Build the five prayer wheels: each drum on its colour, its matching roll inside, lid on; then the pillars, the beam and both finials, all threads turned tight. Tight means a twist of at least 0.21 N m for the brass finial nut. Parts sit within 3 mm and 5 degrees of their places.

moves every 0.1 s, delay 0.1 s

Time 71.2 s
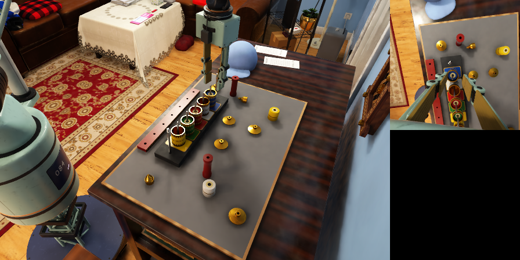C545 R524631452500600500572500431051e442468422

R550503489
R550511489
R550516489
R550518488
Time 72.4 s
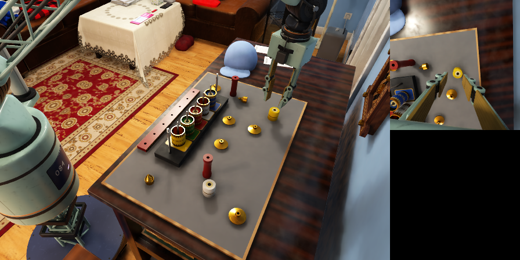C545 R580649440498600500572501431051e482505418

R500507500
hold
R500501500
hold
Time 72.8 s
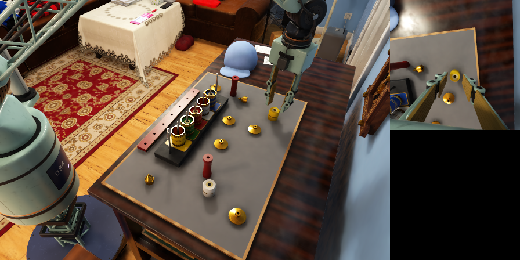C545 R580651440500600500572500431051e482505418

R500501500
R500506500
R500511500
R500513500
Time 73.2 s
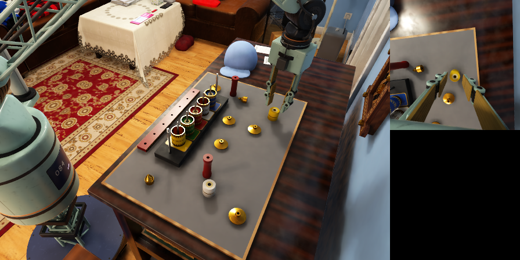C545 R580654440500600500572500431051e482506418

R500509500
hold
hold
R499500500500500500481
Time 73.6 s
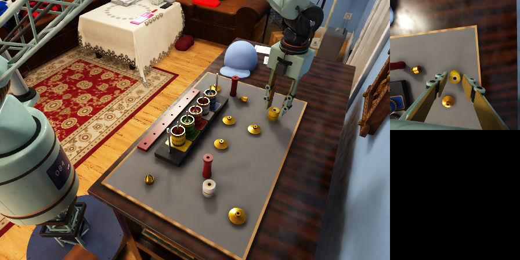C545 R580656440500600500572500431051e483507418

hold
hold
hold
hold
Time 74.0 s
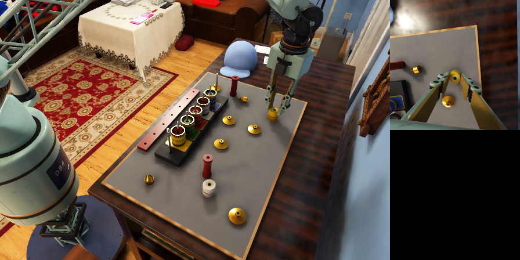C545 R580656440500600500572500431037e483507418

hold
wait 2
R497492499
R492485496
R477478490
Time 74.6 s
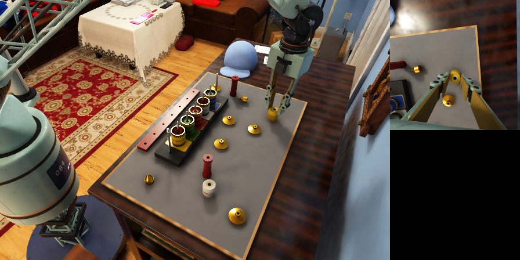C545 R578653439500600500572500431037e481504418

R463477484
R453477481
R451479480
R451482479
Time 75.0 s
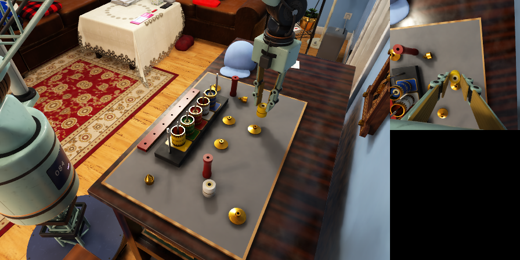C545 R557643430503600500572498431037e467486413

R451482479
R451482479
R450481479
R450481479
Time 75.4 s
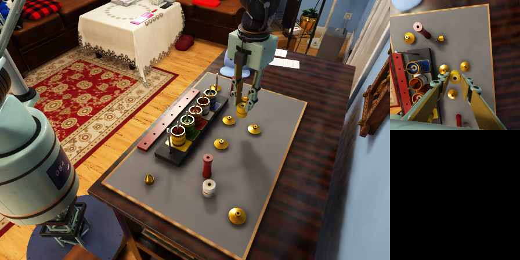C545 R539636422502600500572499431037e451472407

R451481479
R451482479
R451482480
R451481480
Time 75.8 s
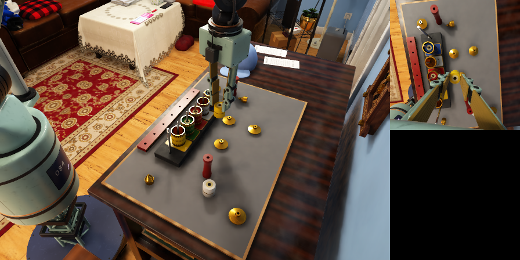C545 R517628413502600500572499431037e433460401

R451481479
R451482479
R453484480
R460490483
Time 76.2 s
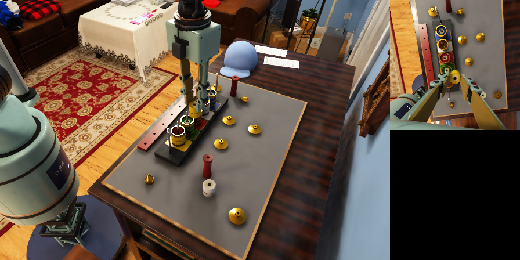C545 R496620404502600501572499431037e414450396

R470498487
R484506493
R494510497
R500508499
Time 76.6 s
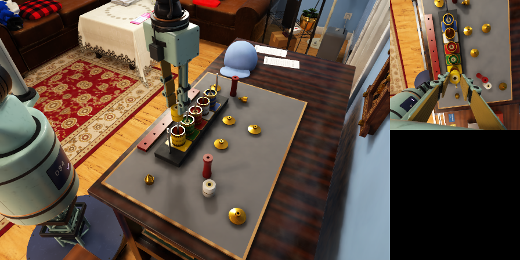C545 R488622401500600500572500431037e410448394

hold
hold
hold
R500503501
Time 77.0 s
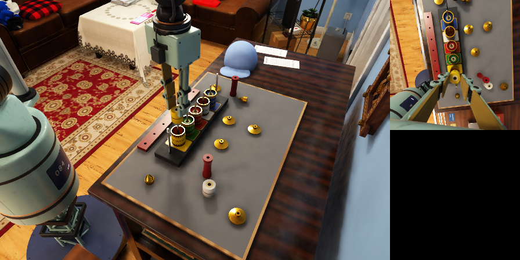C545 R488623401500600500572500431037e411449394

R500507501
R501510500
R500512500
R500519500
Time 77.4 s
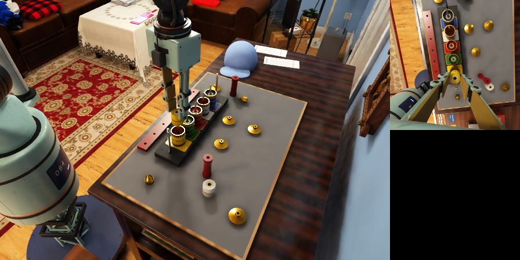C545 R488627401500600500572500431037e415450395

R500525500
R501528500
R500526500
R500523500
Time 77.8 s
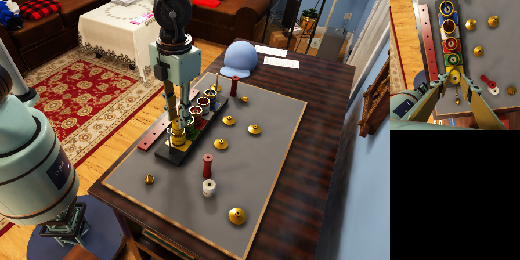C545 R488638401499600500572500431037e424455395

R500518500
R499511500
R500506500500500499514
hold
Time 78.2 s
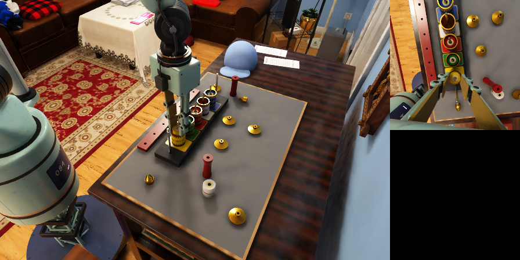C545 R488644401500600500572500431041e429457396

R500501500
hold
hold
hold
R500492500
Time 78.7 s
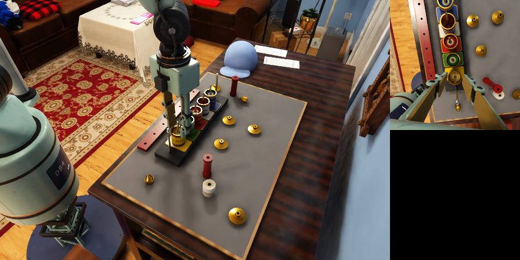C545 R488644401500600500572500431051e429457396

R501483497
R505472489
R512468478
R519476466
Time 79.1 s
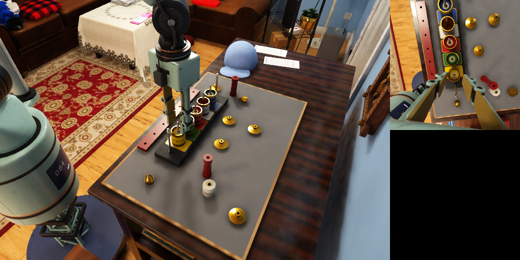C545 R490633396501600500572499431051e421453393

R523489457500500501500
R526500452
R526505451
R526508452
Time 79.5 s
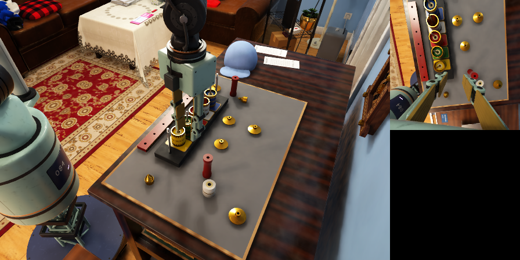C545 R501631377499600502572502431051e427456383

R526512453
R524519456
R520528461
R514535473
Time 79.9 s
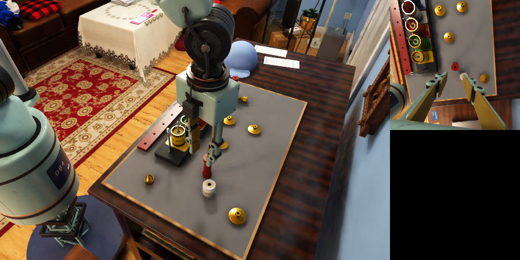C545 R510637360499600502572502431051e439463372

R508535486
R503527495
R501517498
R499508500
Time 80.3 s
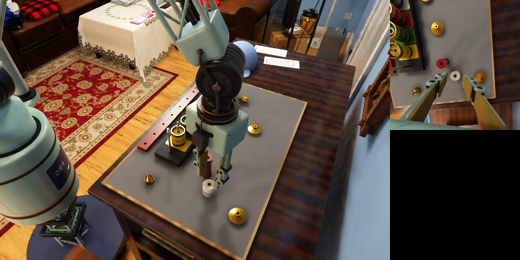C545 R513651355499600501572501431051e447470369

hold
R500500500
hold
R501501500
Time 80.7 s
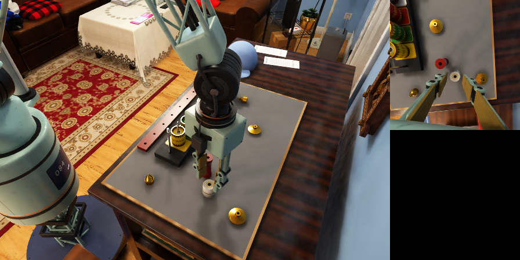C545 R513651355500600500572500431051e447469369

R500506500
R500511500
R500512500
R500509500
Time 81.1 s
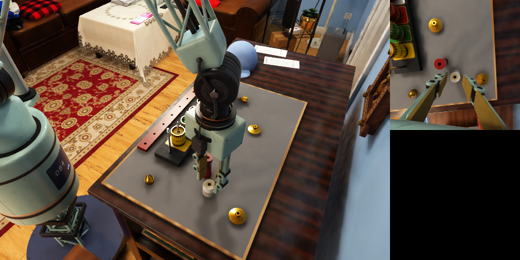C545 R513654355500600500572500431051e450471368

R500505500
hold
hold
R500500500500500500481
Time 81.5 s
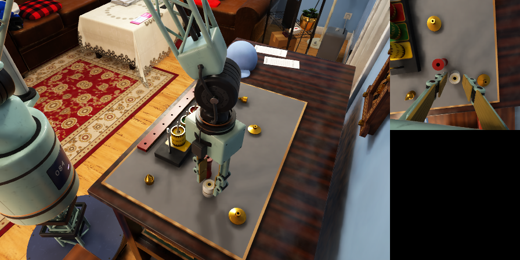C545 R513656355500600500572500431051e451472368

R500500500
hold
hold
hold
hold
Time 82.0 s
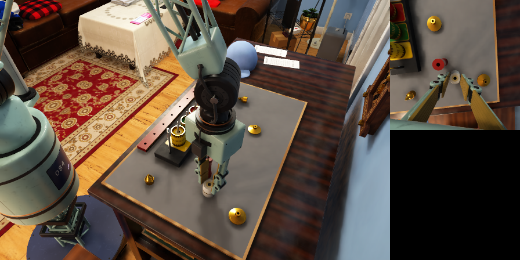C545 R513656355500600500572500431037e451472368

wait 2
R500492500
R500482500
R499468503
R500459506
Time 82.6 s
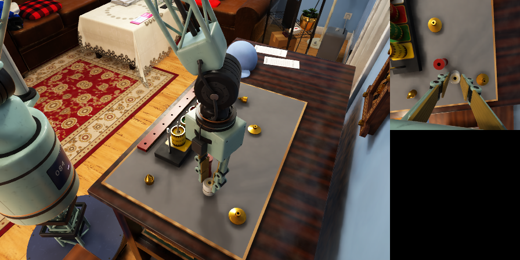C545 R513651355500600500572500431037e445468370

R500452511
R500452516
R499456525
R499461533
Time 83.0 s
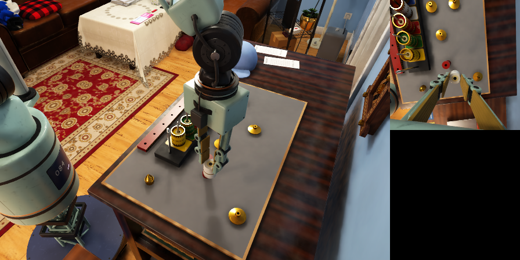C545 R513628362501600499572499431037e432459376

R499468540
R499475545
R499483549
R498489551
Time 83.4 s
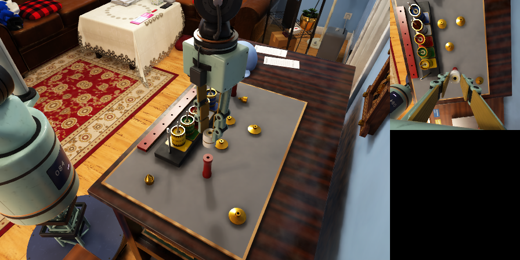C545 R512617381500600498572499431037e424454386

R498495552
R498499553
R499502553
R499503553
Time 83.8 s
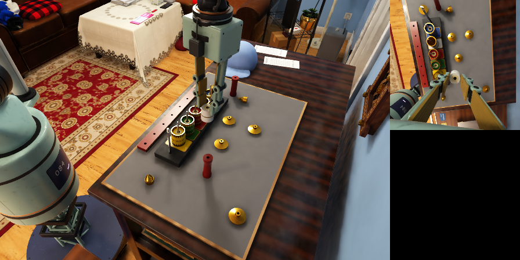C545 R511615403500600498572499431037e422453396

R498502554
R499503554
R499503553
R499505551
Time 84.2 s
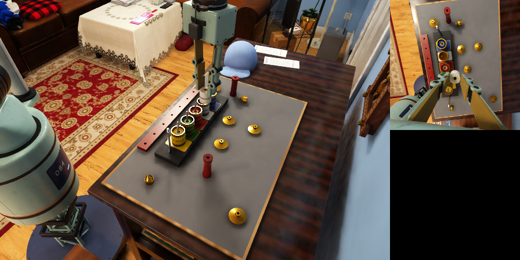C545 R510616423500600498572499431037e423455406

R498509544
R499513533
R500513518
R500512507
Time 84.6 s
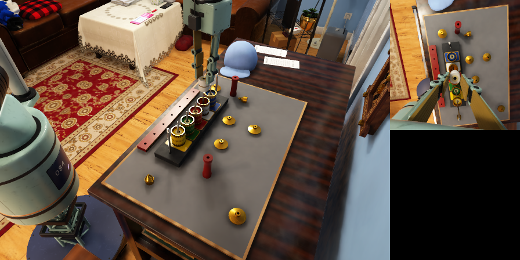C545 R510620439500600498572499431037e426457413

R500508501
hold
hold
hold
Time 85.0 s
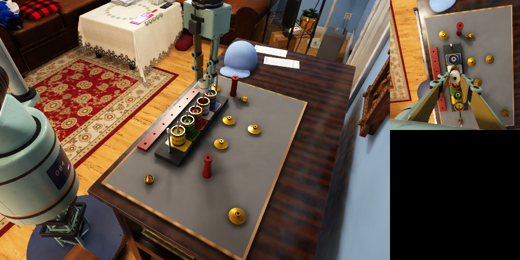C545 R510622440500600500572500431037e427458413

R500504501
R500507500
R500510500
R499512500
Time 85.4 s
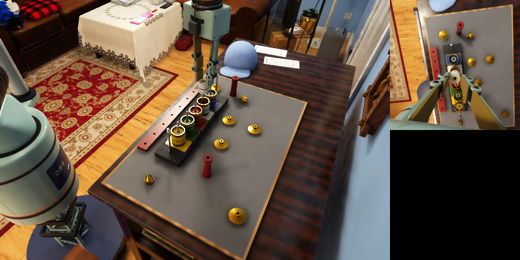C545 R510625440500600500572500431037e429459414

R500519500
R500525500
R500528500
R500527500
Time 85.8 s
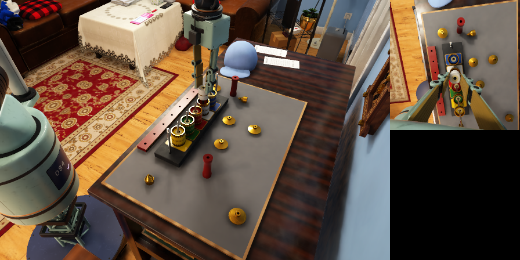C545 R510634440499600500572500431037e435463416

R500523500
R500518500
R500511500
R500507500500500499514
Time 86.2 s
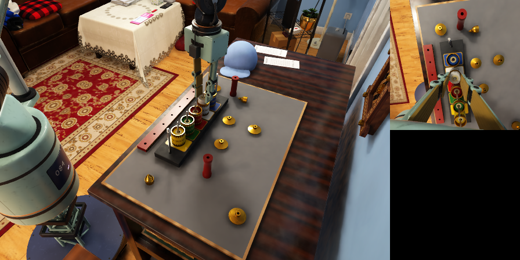C545 R510643440500600500572500431037e440466418

hold
hold
R500500500
hold
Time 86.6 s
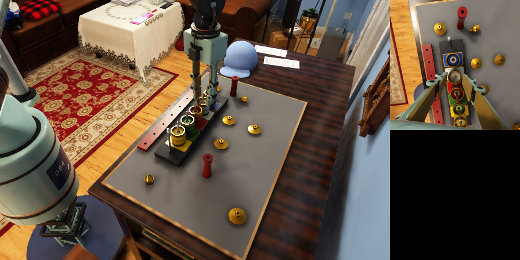C545 R510644440500600500572500431051e440466418

hold
R500493500
R501483500
R504471499
R509466498500500501495
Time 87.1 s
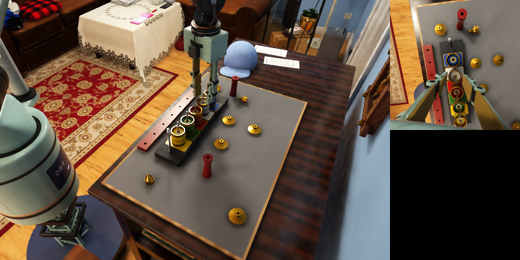C545 R510637440501600500572500431051e436463416

R518474496
R526491493500500500486
R533513491
R536528491500500500492
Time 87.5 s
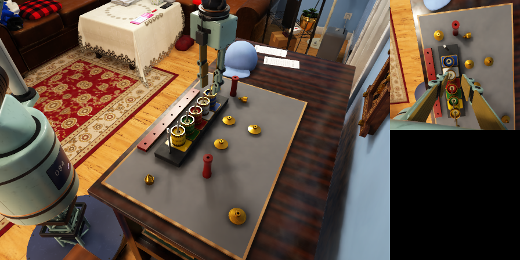C545 R519631438500600500572500431036e440465414

R537538492
R533540492
R523538494
R514534496
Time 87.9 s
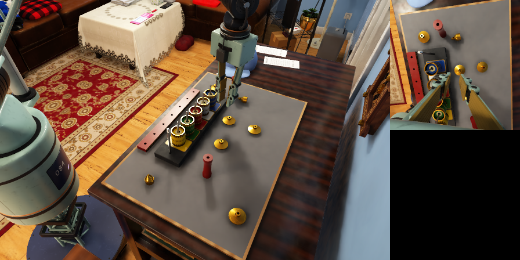C545 R533646435498600500572501431030e457478415

R506525498
R502516499
R500507500
R500502500
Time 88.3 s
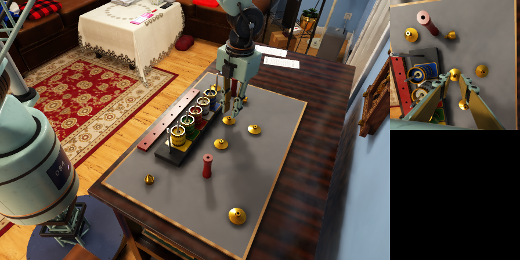C545 R536656434500600500572500431030e461482416

hold
hold
R500505500
R500509500
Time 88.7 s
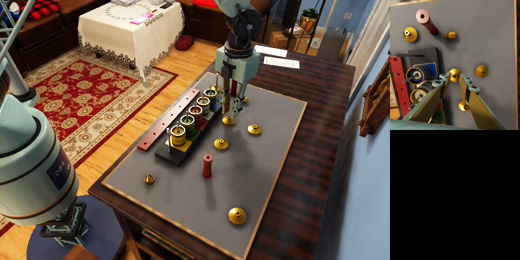C545 R535657434500600500572500431030e461482416

R500512500
R500511500
R500509500
R500506500
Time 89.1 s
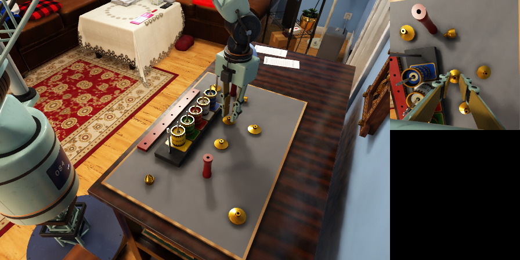C545 R536661434500600500572500431030e464484416

hold
R500501500
R500500500500500500479
R500500500
hold
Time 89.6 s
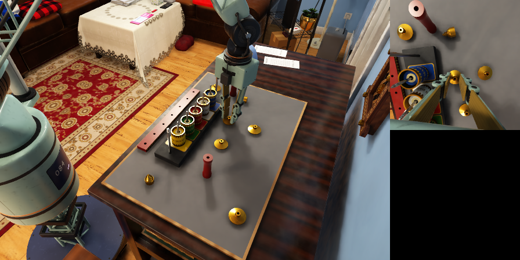C545 R535662434500600500572500431030e464485417

hold
hold
hold
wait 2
R500493500
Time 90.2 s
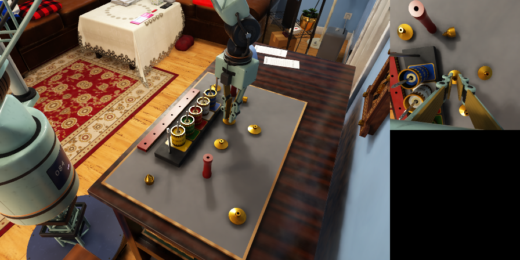C545 R536662434500600500572500431014e464485417

R499484500
R497470501
R495460501
R489453502
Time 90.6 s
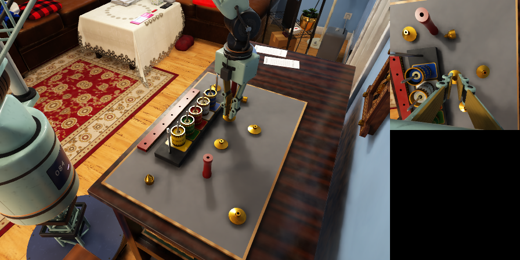C545 R535653434501600500572500431014e457478415

R483454504
R474459507
R468464509
R463471509
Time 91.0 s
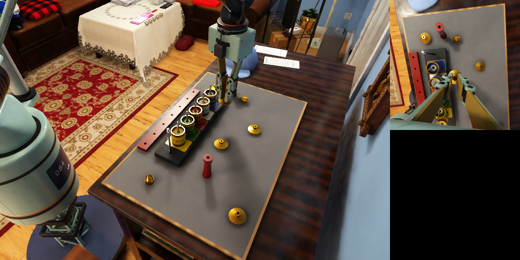C545 R526634436502600500572499431014e441466414

R463478508
R469489507
R477497506
R488506503
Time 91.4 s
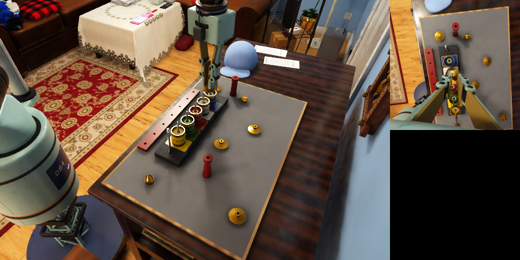C545 R512626439502600500572499431014e429459414

R496509501
R500507500
hold
hold
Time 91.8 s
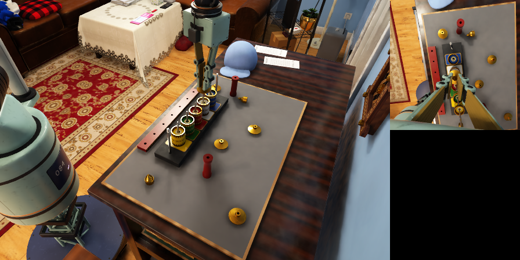C545 R510629440500600500572500431014e431460414

R499503501
R499507501
R500510501
R500511500
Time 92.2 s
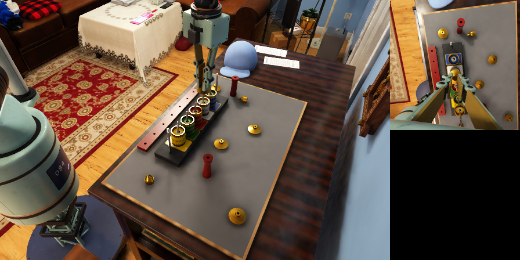C545 R509631440500600500572500431014e432461415

R500515500
R500519500
R500520500
R500516500
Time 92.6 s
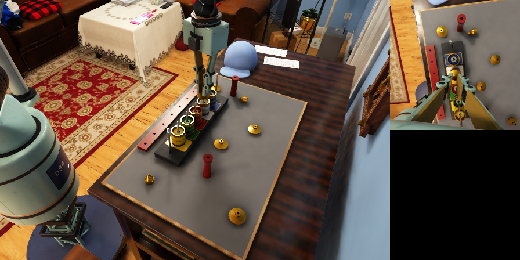C545 R509639440500600500572500431014e437464417

R500510500
R500506500500500500514
R500503500
hold
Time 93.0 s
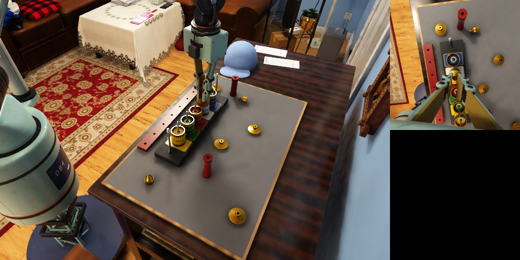C545 R510642440500600500572500431016e439465417

hold
hold
hold
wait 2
R500492500
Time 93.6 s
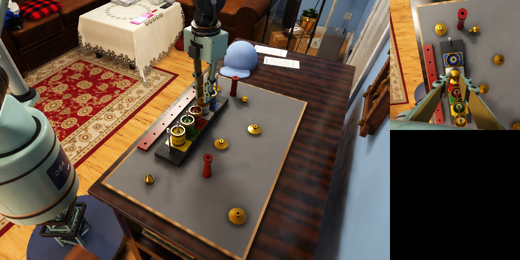C545 R510642440500600500572500431028e439465417

R500484501
R501477506
R506477515
R510479530
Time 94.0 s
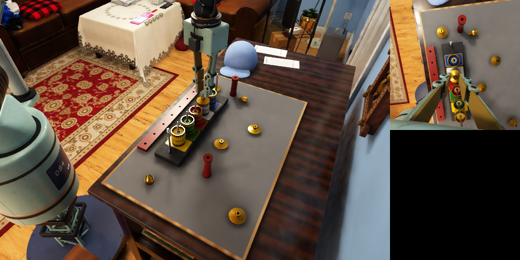C545 R511632445500600500572500431028e434462417

R514483542
R517487549
R517489550
R517494551
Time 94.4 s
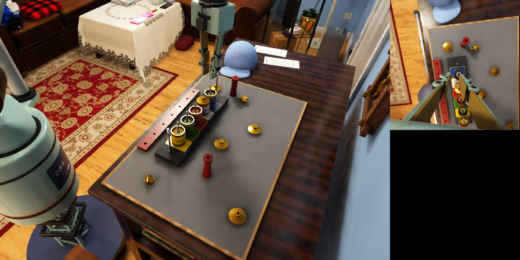C545 R517627463499600499572500431028e435465427

R517501551
R516516546
R513531538
R510543528
